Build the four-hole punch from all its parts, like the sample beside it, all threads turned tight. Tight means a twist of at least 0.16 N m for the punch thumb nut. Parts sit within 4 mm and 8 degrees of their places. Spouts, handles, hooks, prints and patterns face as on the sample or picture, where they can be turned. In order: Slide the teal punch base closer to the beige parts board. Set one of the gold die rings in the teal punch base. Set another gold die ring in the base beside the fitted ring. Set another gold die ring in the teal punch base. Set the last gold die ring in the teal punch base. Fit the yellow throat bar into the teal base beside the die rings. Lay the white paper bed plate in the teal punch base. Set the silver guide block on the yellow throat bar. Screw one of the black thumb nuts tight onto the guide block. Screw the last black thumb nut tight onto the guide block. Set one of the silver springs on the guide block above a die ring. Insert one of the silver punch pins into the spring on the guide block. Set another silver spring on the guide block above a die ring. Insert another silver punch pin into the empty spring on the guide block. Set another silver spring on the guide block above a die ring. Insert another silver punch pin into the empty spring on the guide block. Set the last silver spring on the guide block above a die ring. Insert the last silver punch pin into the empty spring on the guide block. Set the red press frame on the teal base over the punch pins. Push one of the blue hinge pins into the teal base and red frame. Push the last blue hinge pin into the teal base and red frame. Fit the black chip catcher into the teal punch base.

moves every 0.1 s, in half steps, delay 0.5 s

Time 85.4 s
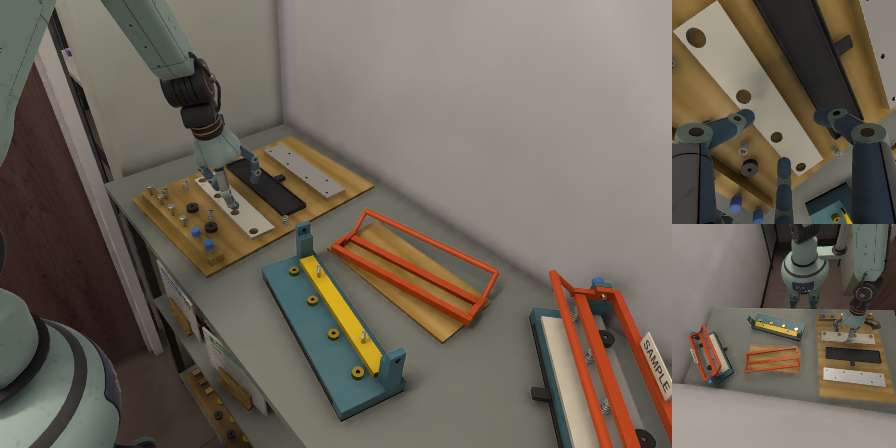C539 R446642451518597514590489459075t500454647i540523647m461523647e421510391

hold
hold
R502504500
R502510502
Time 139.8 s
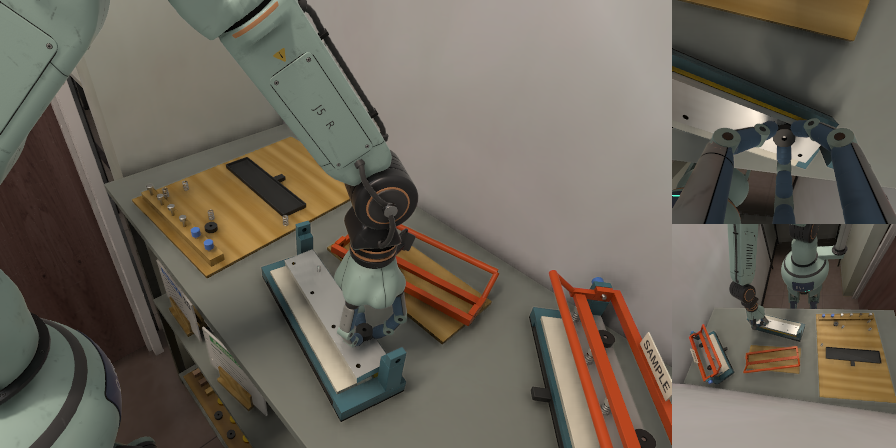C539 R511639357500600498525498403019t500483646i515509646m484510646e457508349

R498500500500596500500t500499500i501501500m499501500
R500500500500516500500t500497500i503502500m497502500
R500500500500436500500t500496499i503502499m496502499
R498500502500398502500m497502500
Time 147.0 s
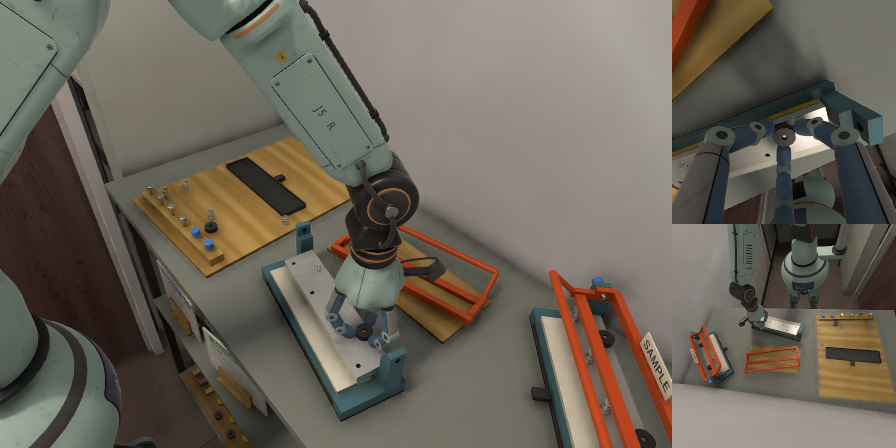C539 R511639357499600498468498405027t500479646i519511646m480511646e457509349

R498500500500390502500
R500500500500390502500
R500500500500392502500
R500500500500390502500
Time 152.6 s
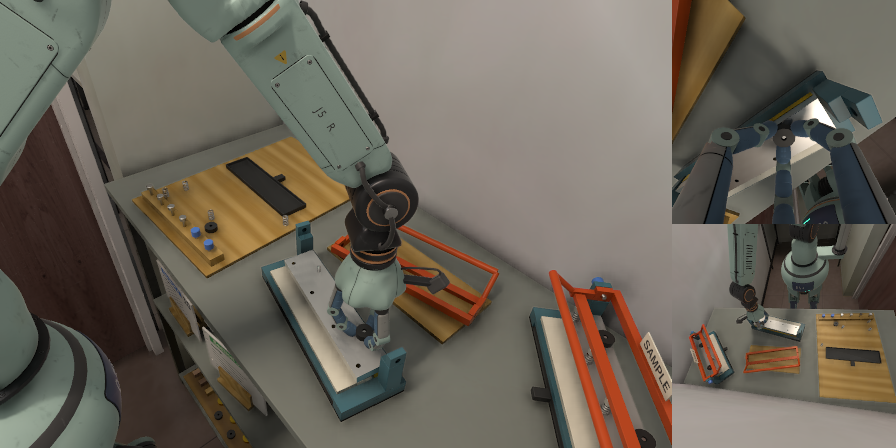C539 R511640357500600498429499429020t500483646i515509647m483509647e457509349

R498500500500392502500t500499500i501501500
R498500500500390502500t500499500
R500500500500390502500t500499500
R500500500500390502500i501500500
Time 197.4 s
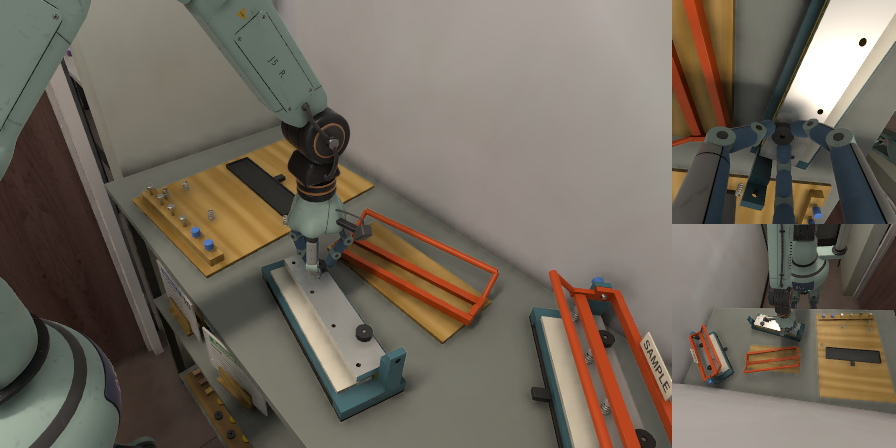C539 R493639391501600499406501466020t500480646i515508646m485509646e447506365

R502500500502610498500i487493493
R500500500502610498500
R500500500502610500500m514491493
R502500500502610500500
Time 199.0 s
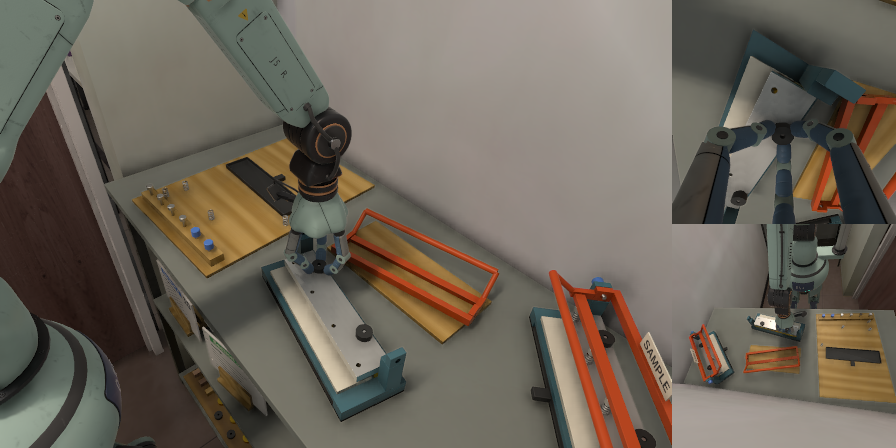C539 R494639391501600499594499534020t500480645i514508646m485509647e447506365

R498500500502610500500
R498500500502610498500
R498500500502610498500
R498500500502610498500
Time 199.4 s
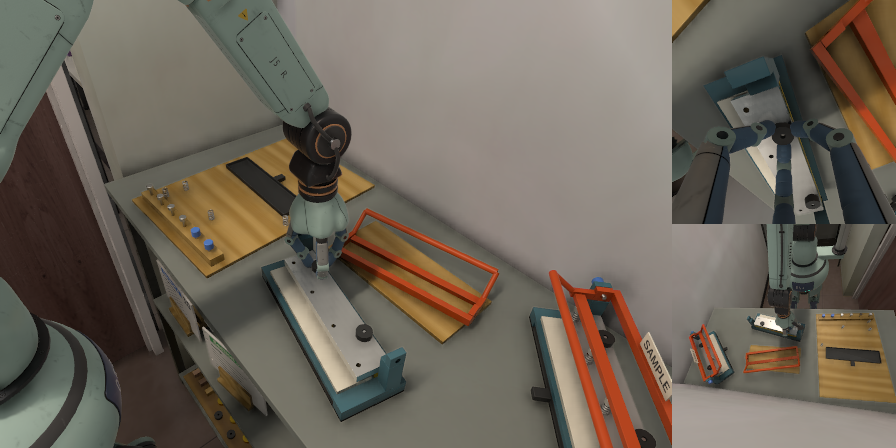C539 R494639391502600499588498452020t500481645i515508646m485509647e447506365

R498500500502612498500t500506498i490495496m511493494
R500500502502612498500t500502499i497499498m504498498
R500500502502596498500t500499500i501501500m499501500
R500500500500516500500t500497500i502502500m497501500
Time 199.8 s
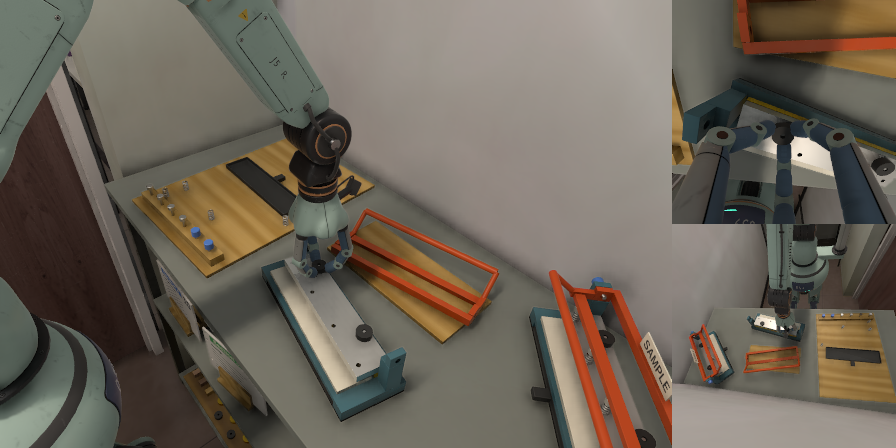C539 R493639391501600498524498403020t500481645i515508646m485509647e447506365

R502500500498434500500m498501500
R502500500498396500500
R500500500498390502500t500502500
R500500500498390502500
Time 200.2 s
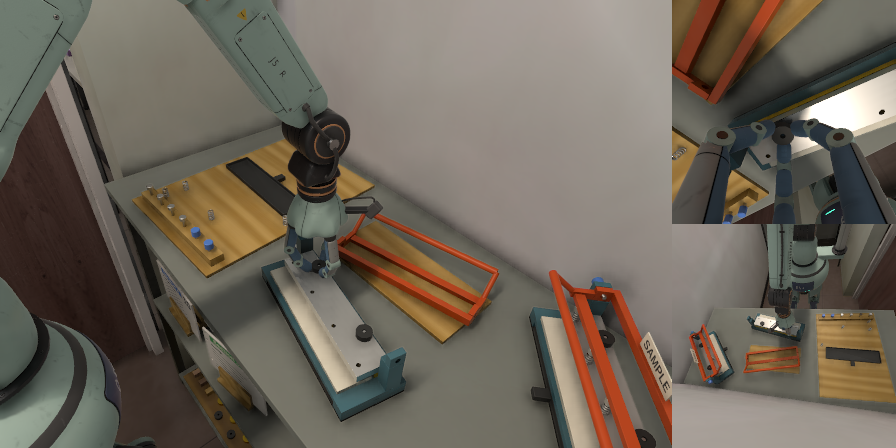C539 R493639391501600499444500417021t500480646i515509646m484509647e447506365

R502500500498390502500t500501500i502501500m497501500
R502500500498392502500t500499501i503501500
R500500500498392502500m498501500
R500500500498388502500
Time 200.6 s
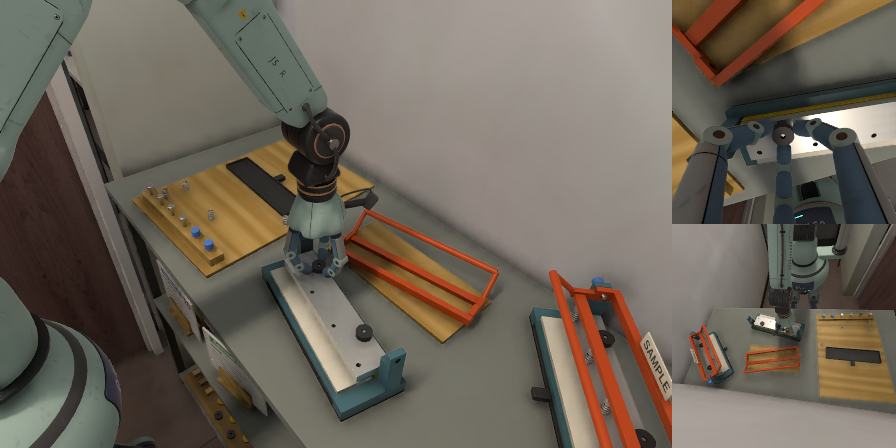C539 R493639391502600498488499401026t500477646i517511646m482510647e447506365

R500500502498390500500
R500500502498390500500t500499500
R500500500498390502500
R500500500498390502500
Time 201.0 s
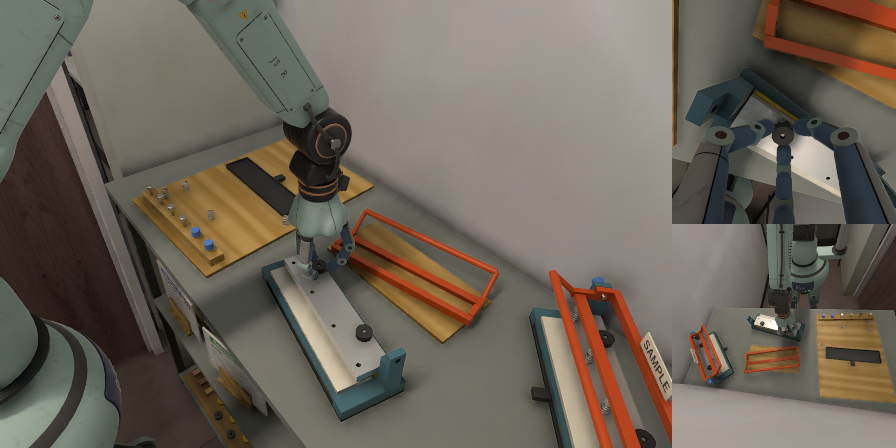C539 R494639391501600498565498424028t500478646i519511646m480511647e447506365

R500500500498392502500
R498500502498390502500
R498500502498390500500
R500500500498388500500
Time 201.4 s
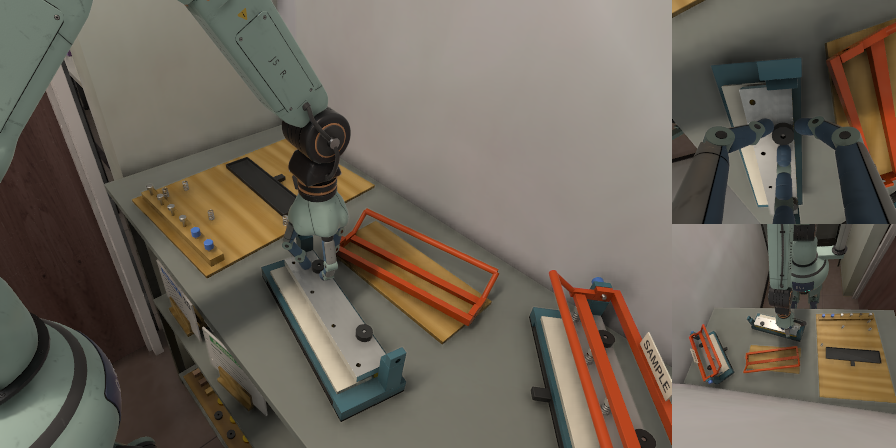C539 R494639391502600498600498498029t500477647i520511646m480511647e447506365

R500500500498392502500
R500500500498390502500
R498500500498392500500
R498500500498392500500
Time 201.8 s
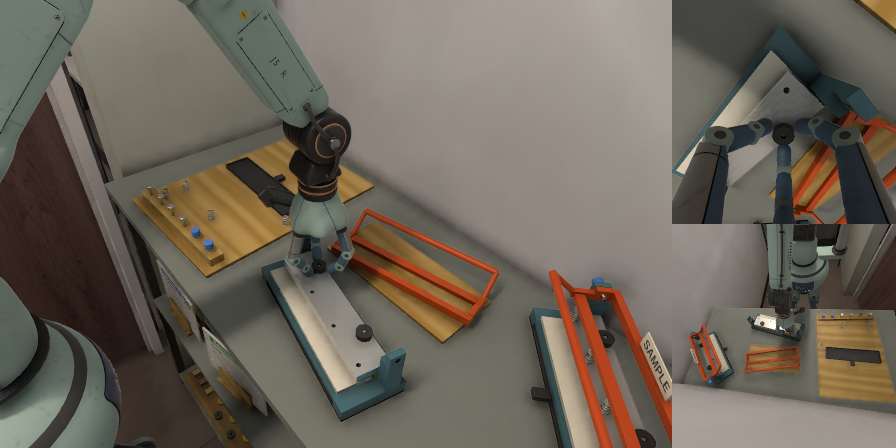C539 R493639391501600499569500572030t500477647i520511646m480512647e447506365

R500500500498390500500
R500500498496390502500
R500500498496392502500
R500500500498390500500
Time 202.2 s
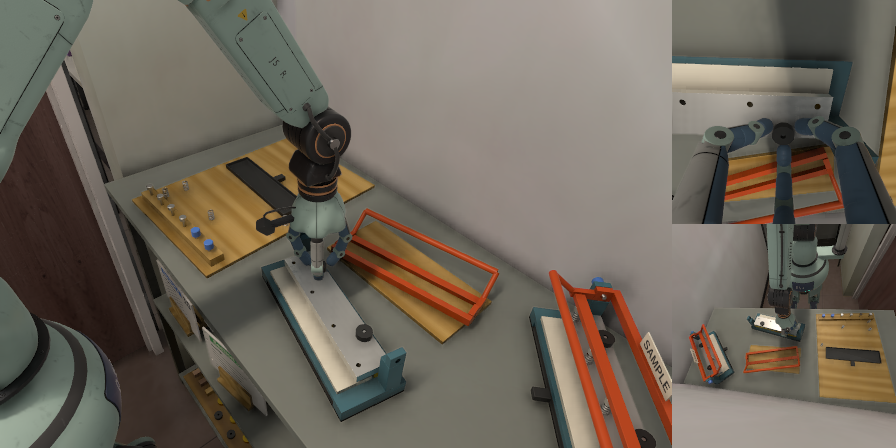C539 R493639391501600499493501600030t500477647i520511646m480512647e447506365

R500500500498392500500t500505500i496498500m505497500
R500500498498390502500
R500500498498398502500t500505500m505497500
R500500500500436500500t500499499i496498500m501500499
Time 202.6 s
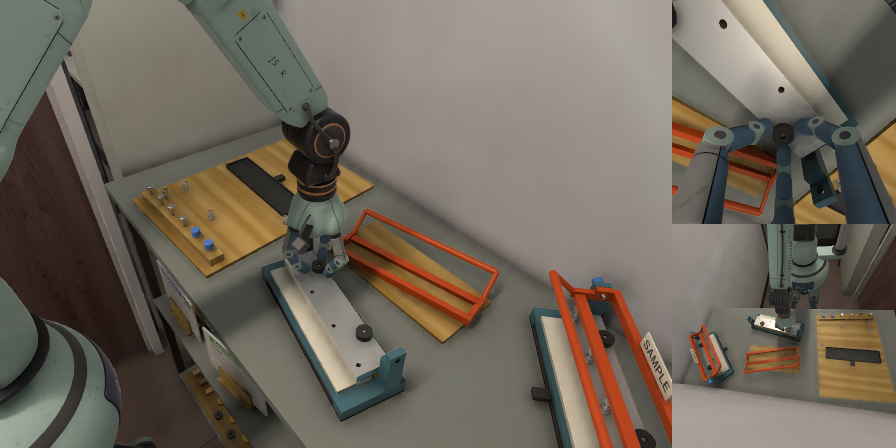C539 R493639391501600498421502562030t500477647i520511646m480512647e447506365

R498502500500476500500t500499499i496498500m501500499
Rt500503499i499499500m503498499
R500500500t500508498i496498497m508496497
R500500500500508500500t500511497i492496495m512494495
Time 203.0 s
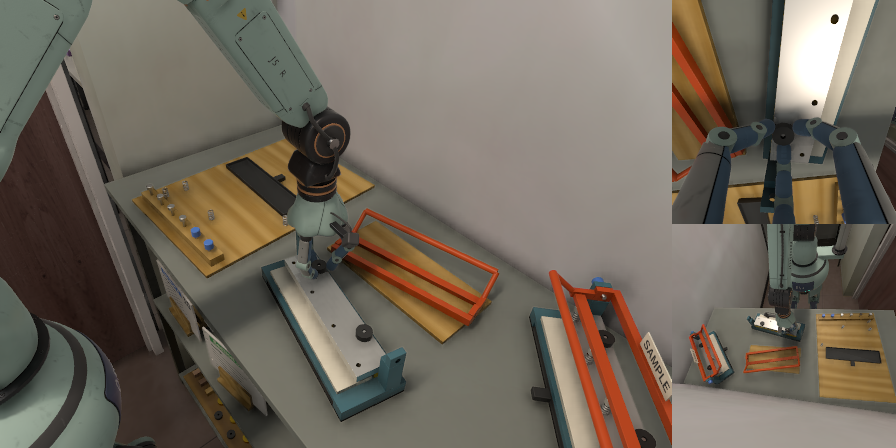C539 R493639391501600499401501484024t500480647i517510646m483510647e447506365

R500500500500546500500i491495495
R500500500502588500500t500509496m511493494
R498500500502606498500t500510496i489494495m512492494
R498500500502608498500t500511495i488493494m513492493
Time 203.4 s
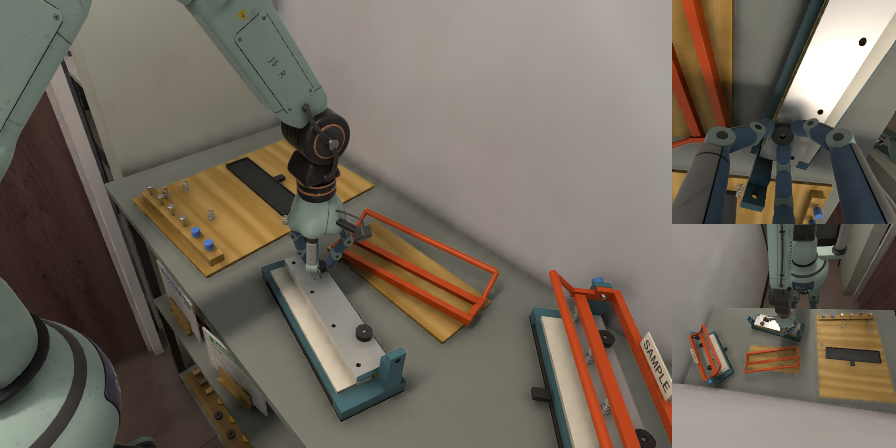C539 R493639391502600499406501466022t500479647i516509647m483509647e447506365

R500500500502610500500t500512495m514492493
R500500500502610500500
R500500500502612498500
R500500500502610498500
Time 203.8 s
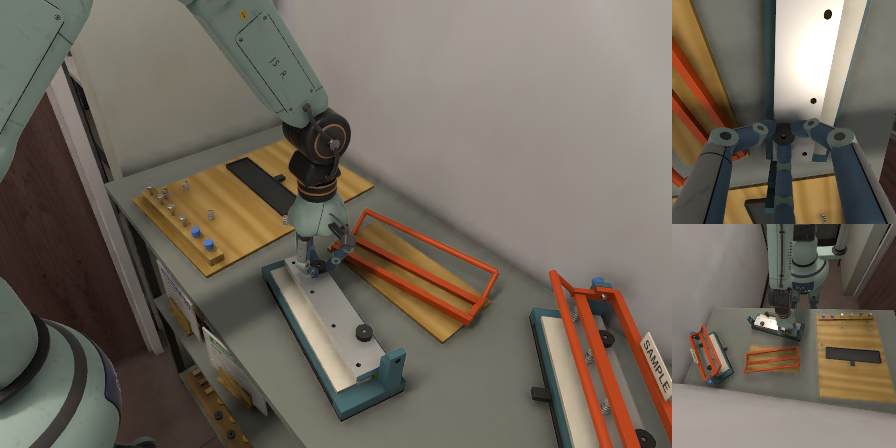C539 R493639391501600499401501510020t500481647i515509646m484509647e447506365

R500500500502608500500
R500500500502610500500
R500500500502608498500
R500500500502608498500
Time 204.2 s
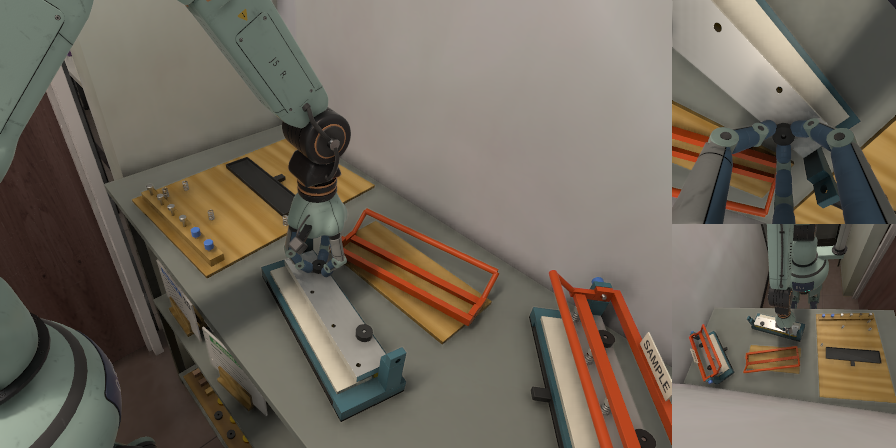C539 R493639391502600499441502581020t500481647i515509646m484509647e447506365

R500500500502612500500
R502500500504612500500
R502500500502610498500
R500500500502610498500t500511495i487492493
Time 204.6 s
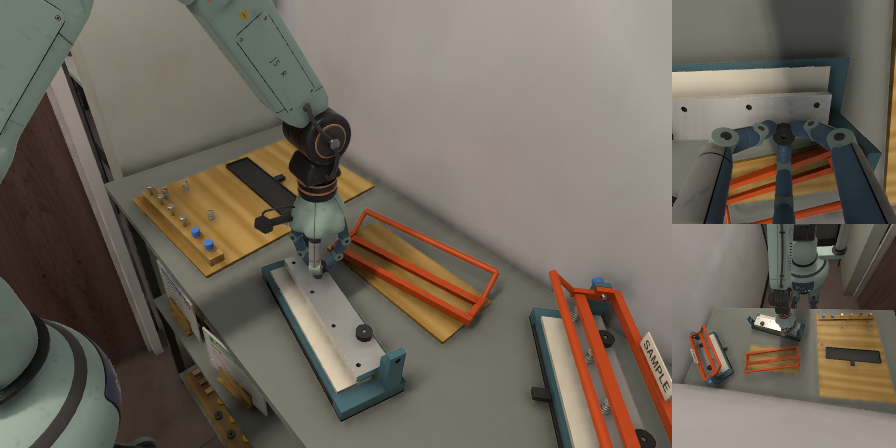C539 R493639391501600498520501598020t500482647i515509646m484509647e447507365

R500500500502608498500
R502500500502610498500
R500500500502608498500
R500500500502612498500
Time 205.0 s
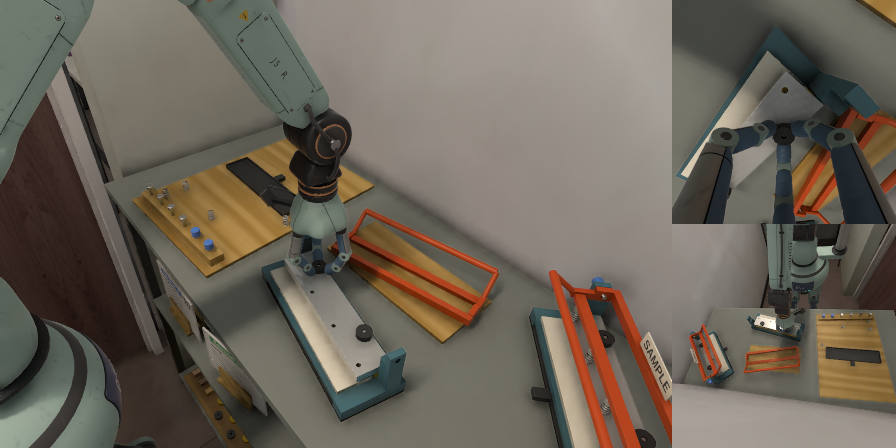C539 R493639391501600499586500551020t500482647i515509646m485509647e447507365

R500500498502608498500
R500500498502612498500
R500500498502612498500
R500500498502610498500
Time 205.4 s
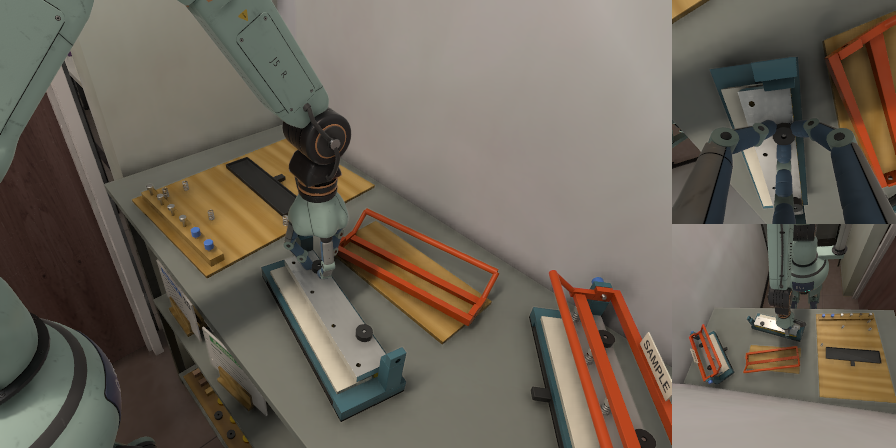C539 R493639391501600498595498470020t500482647i515509646m484509647e447507365

R500500498502610498500
R500500498502610500500t500509496i490495495m510494495
R500500500502610500500t500503499i497498499m504498499
R500500500502594498500t500499500i501501500m499501500
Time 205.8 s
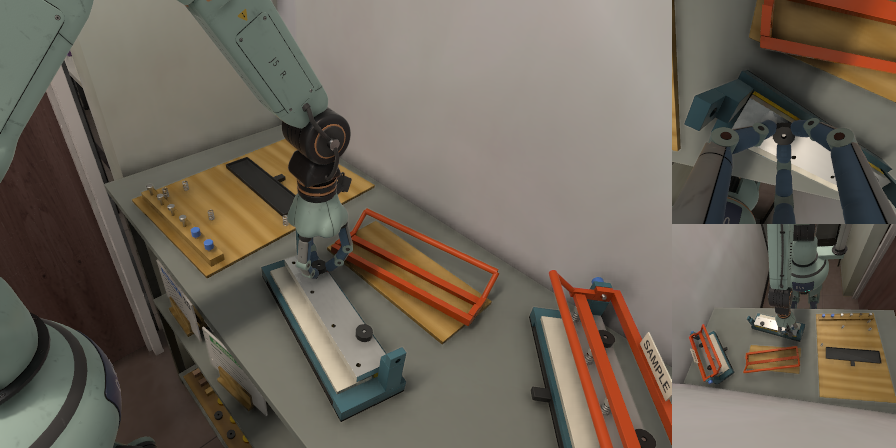C539 R493639391502600498542498409020t500482647i515509646m485509647e447506365

R500500498500518498500t500497500i503502500m497502500
R500500498498434500500t500496500i504502500m497502500
R500500500498396502500
R500500500498390502500i502501500m498502500
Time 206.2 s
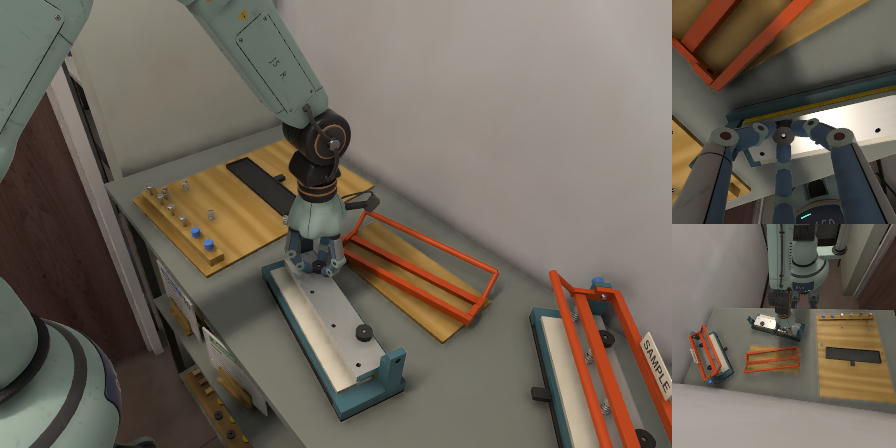C539 R493639391501600499462499408020t500481647i515509646m484509647e447506365

R502500500498390500500
R502500500498390500500
R500500500498390502500
R500500502498388502500
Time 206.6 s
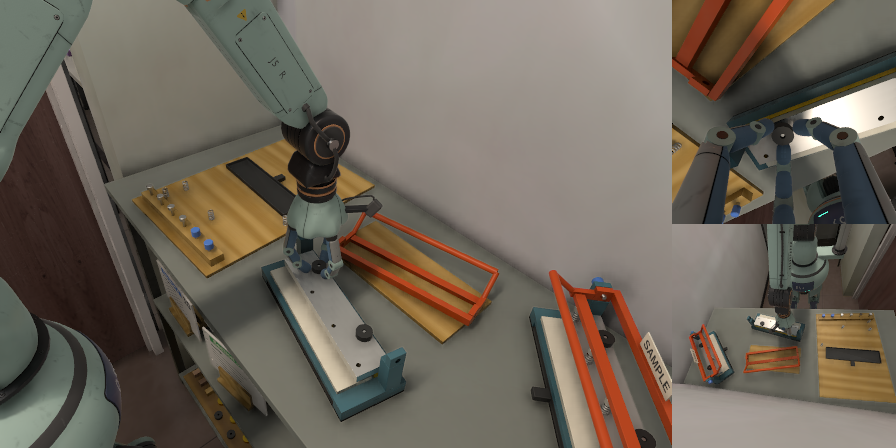C539 R493639391502600499466499406027t500478647i518510646m481511647e447506365

R500500502498390502500
R500500500498390502500
R500500500498390500500
R500500500498390500500
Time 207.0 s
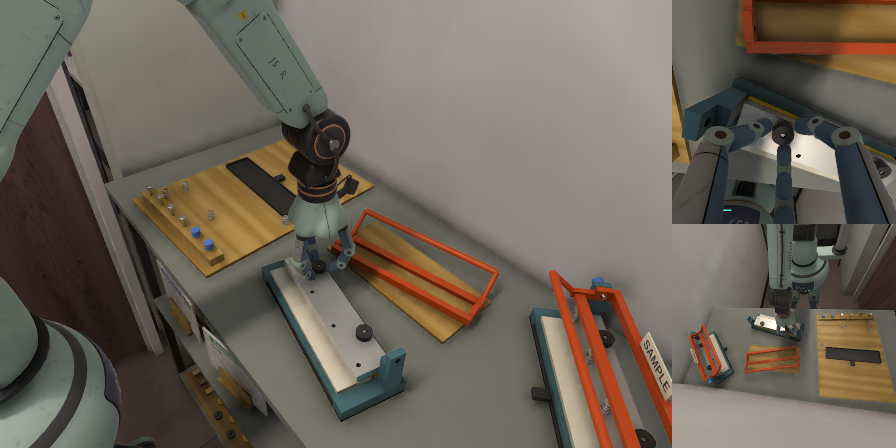C539 R493639391502600499548498412030t500477647i520511646m480512647e447506365

R500500502498390502500
R500500502498390502500
R500502500498388500500
R500500500498390500500
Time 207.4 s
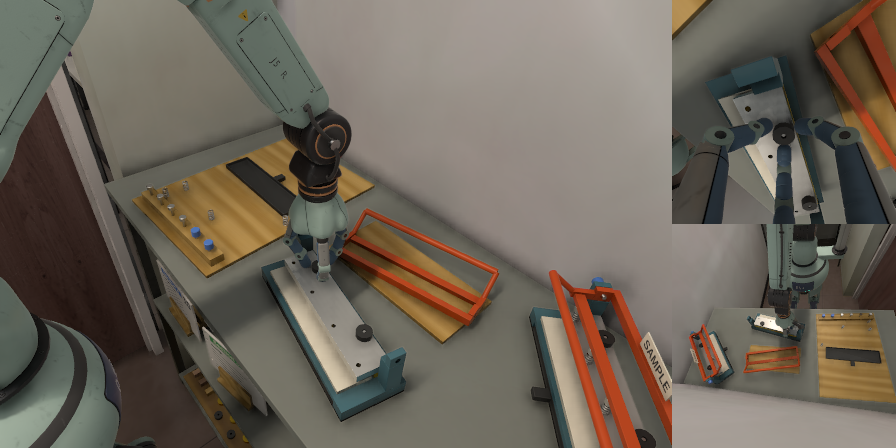C539 R493639391501600499597498476030t500476647i520511646m480512647e447507365

R498500500498390502500
R498500500498390502500
R500500500498390500500
R500500500498392500500
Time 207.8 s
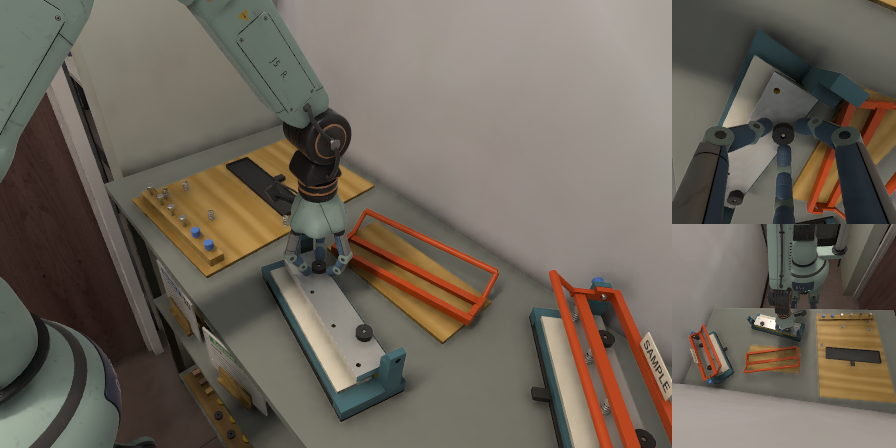C539 R494639391502600499583499556030t500476647i520511646m480512647e447507365

R498500500496390500500
R498500500496390500500
R500500500498388502500
R500500498498390502500
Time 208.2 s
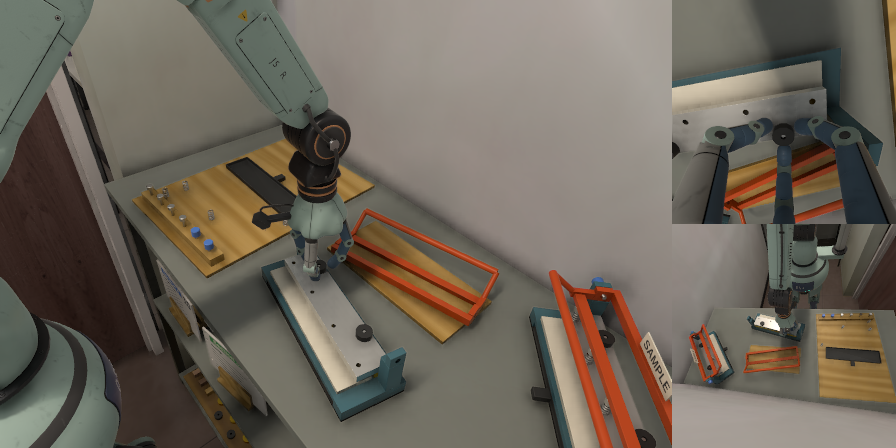C539 R493639391501600499514501599030t500476647i520511646m480512647e447507365

R500500498498392500500
R500500500498390500500t500506499i496498500m505497499
R500500500498390502500
R500500498498398502500t500506500m505497500
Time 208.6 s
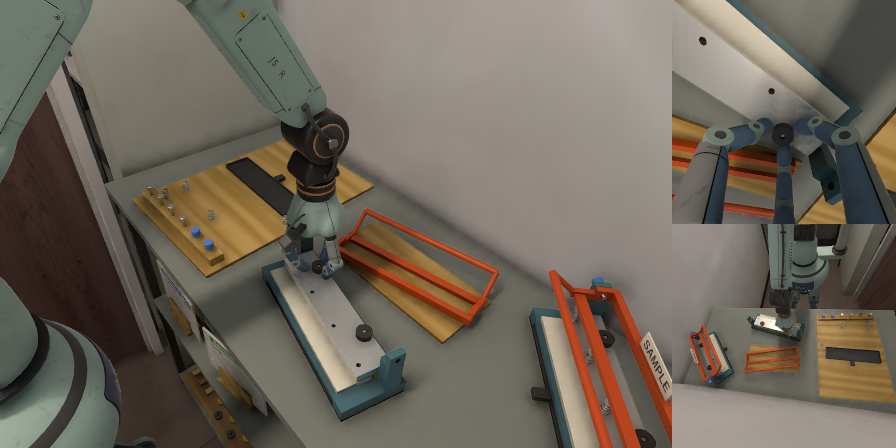C539 R493639391502600499436502576030t500476647i520511646m480512647e447506365

R500500498498438500500t500499500i496498500m504497500
R498500500500478500500i496498500m500500499
Rt500502499i500499500m502499499
Rt500508497i496498497m506497497
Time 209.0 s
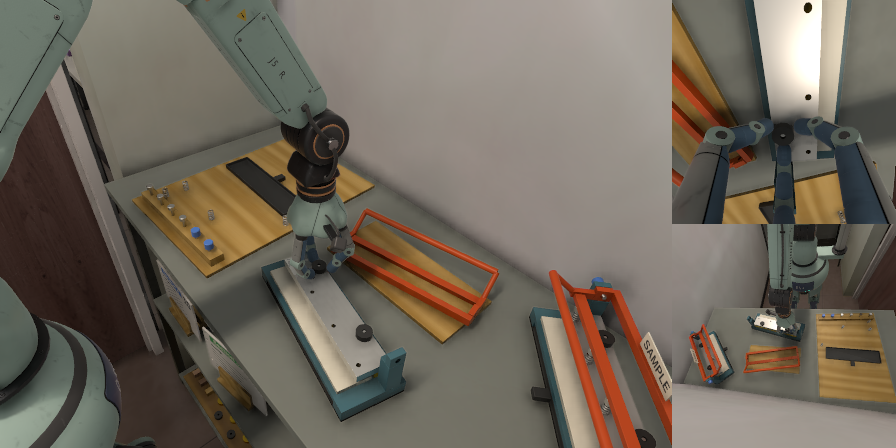C539 R493639391502600499400502504026t500479647i518510646m482511647e447506365

R500500500500508500500t500512496i492496495m510495496
R500500500500546500500i491495495m511494495
R500500500502588498500i490495495
R498500500502606498500t500511496i488495495m511492494
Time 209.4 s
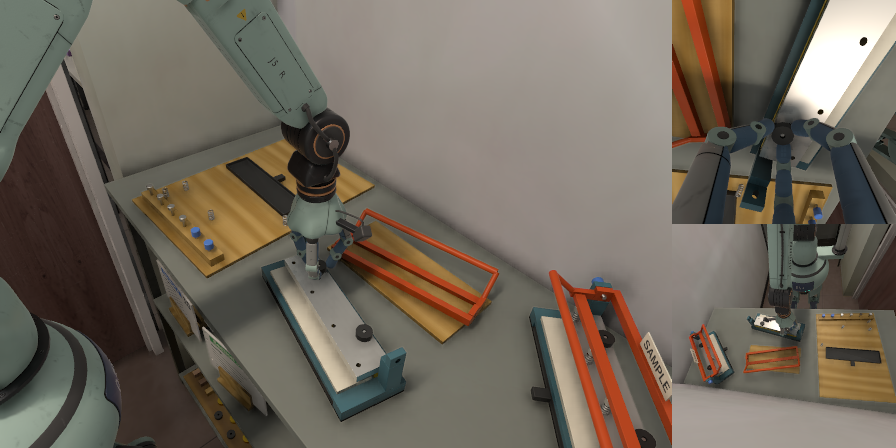C539 R493639391501600499406501465023t500478647i516509647m483509647e447506365

R498500502502610500500t500511495i487494494m513491493
R500500502502610500500t500512495m513490493
R500500502502612500500
R500500502502612498500
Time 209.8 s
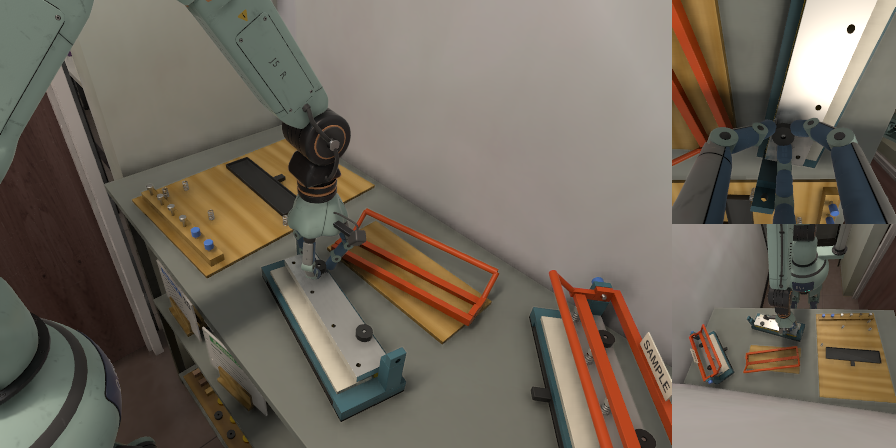C539 R493639391501600499401501489020t500481647i516508646m485510646e447506365

R500500500502610498500
R500500500502610500500
R502500500502610500500
R502500500502610498500
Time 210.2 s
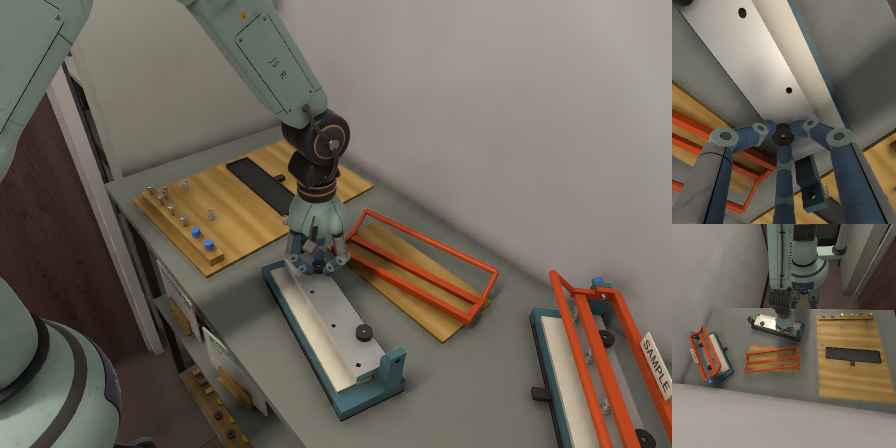C539 R493639391502600499425502566020t500481647i515508646m485509646e447506365

R502500500502608498500i486494493
R502500500502610500500
R502500500502610500500
R502500500502612498500
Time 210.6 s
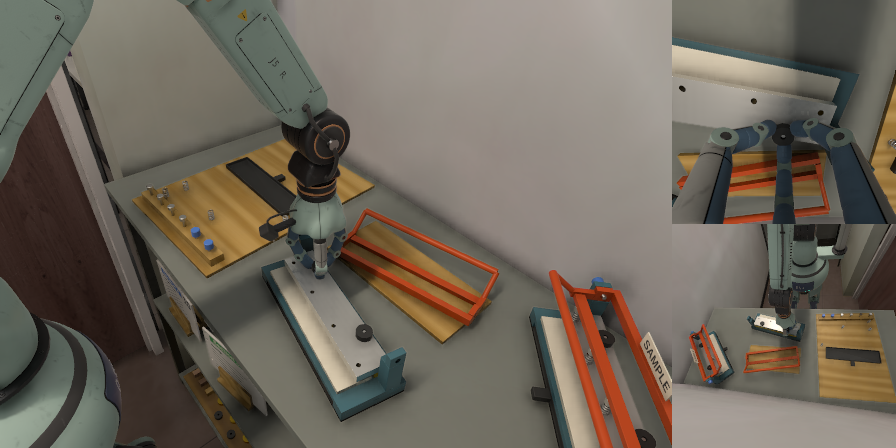C539 R493639391501600499499501600019t500481647i515508646m485509647e447507365

R502500498502612498500
R500500498504610498500
R500500498502610498500
R500500498502612498500
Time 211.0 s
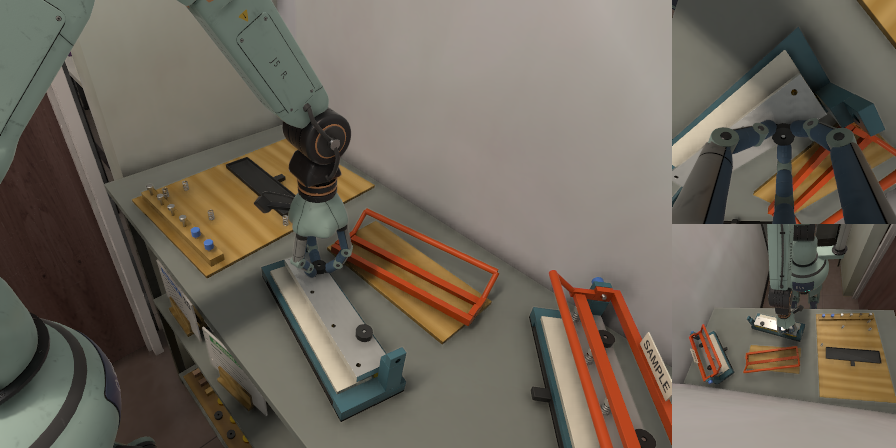C539 R493639391501600498573500569019t500481647i515508646m485509647e447507365

R500500498502610498500
R500500498502608498500
R500500498502610500500
R498500498502610500500
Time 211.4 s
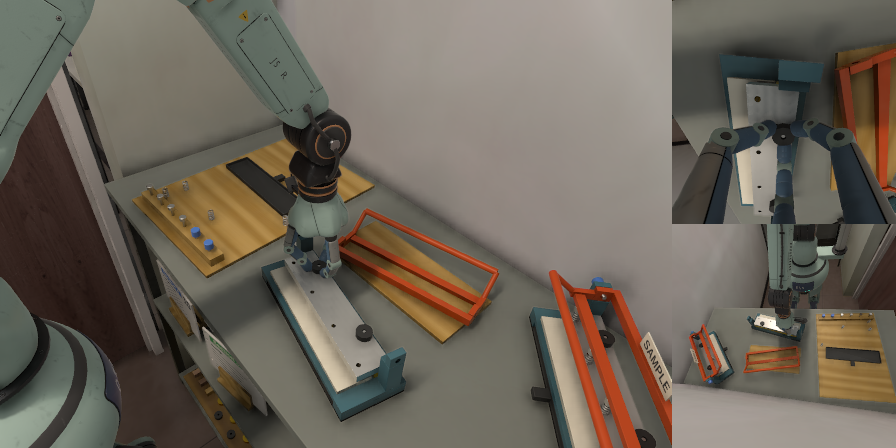C539 R493639391502600499600498491019t500482647i515508646m485509647e447507365

R498500498502610498500
R498500498502608498500i486495493m513489493
R498500498502610498500t500509496i489496495m510492495
R498500498502612500500t500503499i496499499m503497499
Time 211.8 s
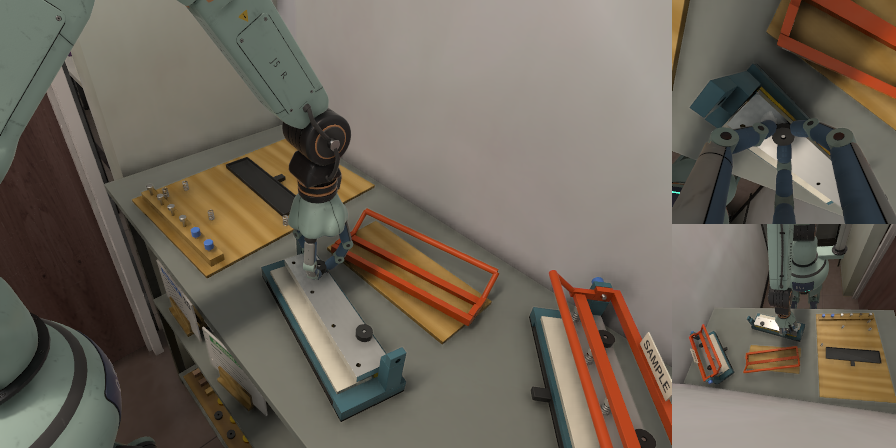C539 R494639391502600499561498420019t500482647i515508646m485509647e447507365

R498500500502594500500t500499500i501500500m499501500
R498500500500520500500t500497500i503502500m497502500
R498500500498438500500t500496500i504502500m496502500
R500500500498402500500m497502500
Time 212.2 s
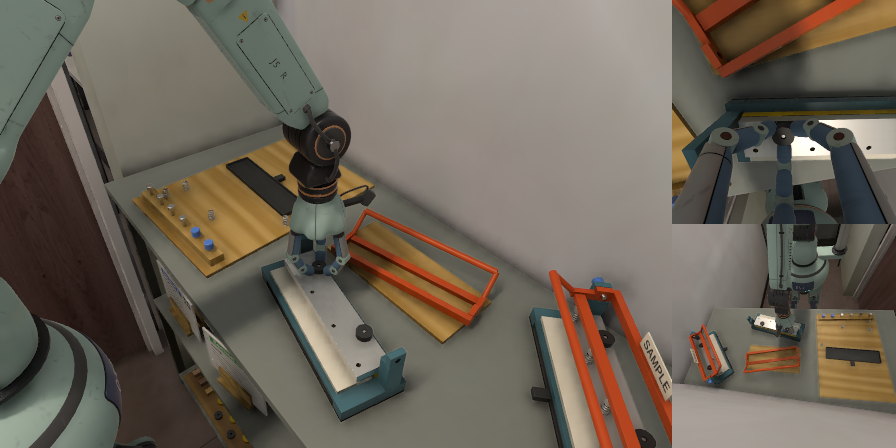C539 R493640391502600499482499402019t500481647i515508646m485509647e447507365

R502500500498392500500
R502500500498392500500i501501500
R502500500498394502500
R500500500498392502500
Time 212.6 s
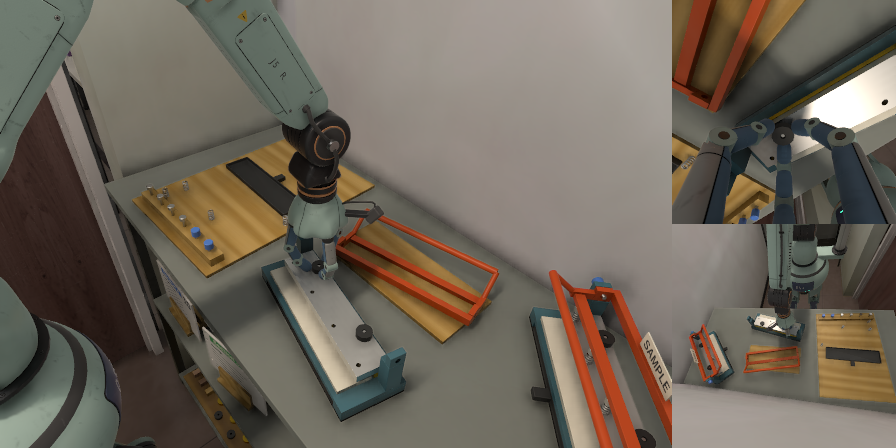C539 R493639391501600499448500415025t500478647i517509646m483510647e447506365

R500500500498396500500
R500500502498394500500
R500500502498392502500
R500500500498392502500i500501500
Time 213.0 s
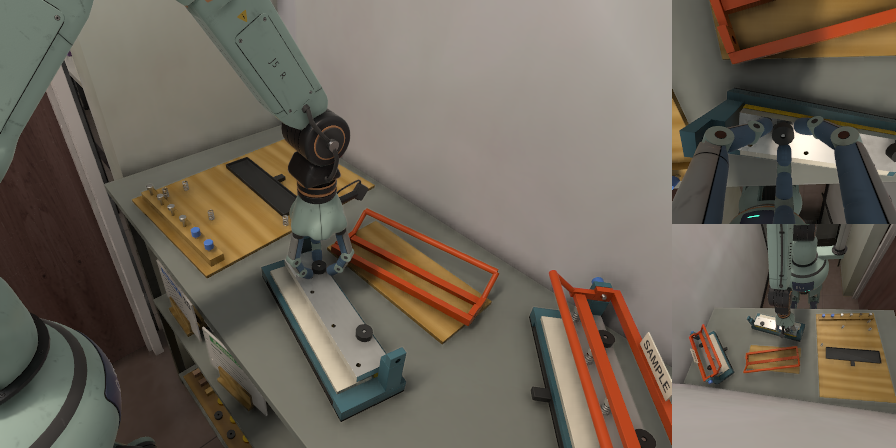C539 R493639391502600499525498403030t500476647i520511646m480512647e447506365

R500500500498392500500
R500500500498394500500
R500500502498396502500
R500500502498394502500
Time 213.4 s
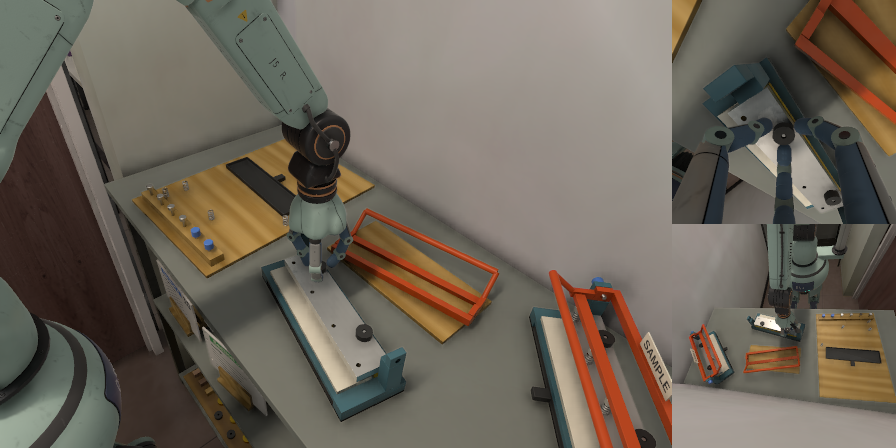C539 R493639391502600499587498451030t500476647i520511646m480512647e447507365

R500500500498392500500
R500500500498396500500
R498500500498396502500
R498502500496392502500
